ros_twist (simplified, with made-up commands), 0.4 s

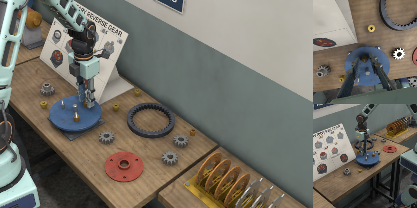R 405 248 79, 0 0 -100, 23 -97 0, 34. Base. Camera -28 -714 934, 48 61 -64, 82 -57 7

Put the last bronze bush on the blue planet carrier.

twist: {linear: {x: 0.057, y: -0.059, z: 0.105}, angular: {x: 0.00, y: -0.01, z: -0.02}}
gripper: {position: 0.038}
cmd_vel: {linear: {x: 0.000, y: 0.000}, angular: {z: 0.000}}
